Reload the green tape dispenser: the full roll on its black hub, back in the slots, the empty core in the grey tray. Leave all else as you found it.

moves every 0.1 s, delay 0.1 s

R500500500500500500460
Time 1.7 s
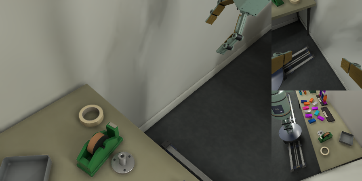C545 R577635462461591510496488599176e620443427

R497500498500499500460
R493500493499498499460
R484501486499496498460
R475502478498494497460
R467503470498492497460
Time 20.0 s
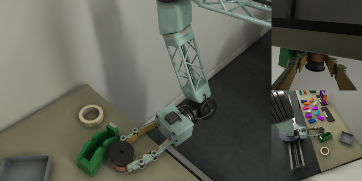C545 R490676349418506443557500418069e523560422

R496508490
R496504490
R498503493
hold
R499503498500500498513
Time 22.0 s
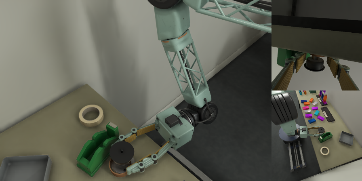C545 R489673348416502446554500416082e521563419

R501496503
R501498501
hold
hold
R499500500500500500476
hold
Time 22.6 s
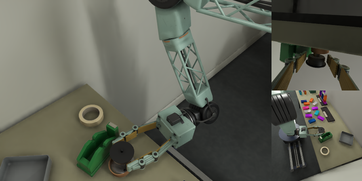C545 R489671349415500447553500415082e522563420

R500500500
hold
hold
hold
hold
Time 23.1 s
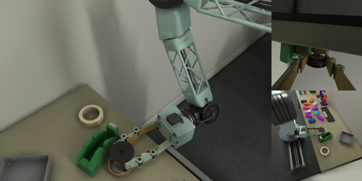C545 R489671349415500447553500415062e522563420

hold
R500497500
R500493500
R500486500
R500481500500500501500
R500479500502500503500
R500480500506500505500
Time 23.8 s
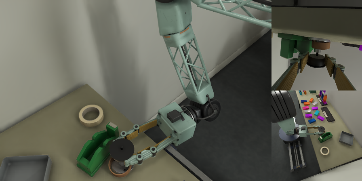C545 R489666349415500447553500415062e522557420

R500485500510499507500
R500491500515499510500
R500496500522500515500
R500499500528500519500
R500500500532500521500
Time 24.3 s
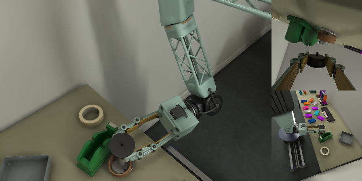C545 R489659349415500447551529419062e522550420

R500500500533500522500
R500500500534500522500
R500500500535500522500
R500500500535500522500
R500500500535500522500
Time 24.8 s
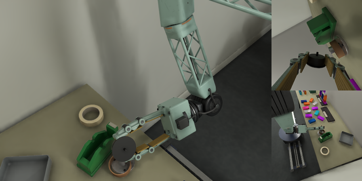C545 R489659349415500447527586456062e522551420

R500500500535500523500
R500500500535500523500
R500500500535500523500
R500500500535501522500
R500500500535501522500
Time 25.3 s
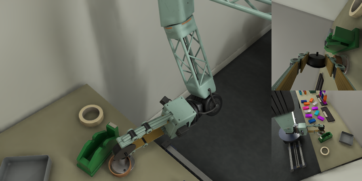C545 R489659349415499447487597520062e522551420

R500500500535500522500
R500500500535500522500
R500500500535500523500
R500500500534500522500
R500500500531500520500
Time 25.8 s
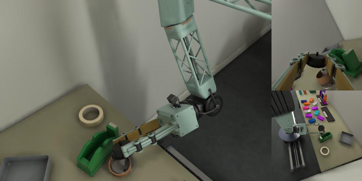C545 R489659349415500448455553572062e522551420

R500502500526500516500
R500506500520500512500
R500508501514500509500
R500508501508500505500
R500506501504500502500
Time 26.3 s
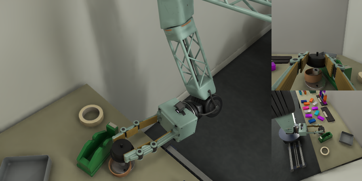C545 R489661349415500447447504585062e522553420

hold
hold
hold
R500502499
R499504499500500501500
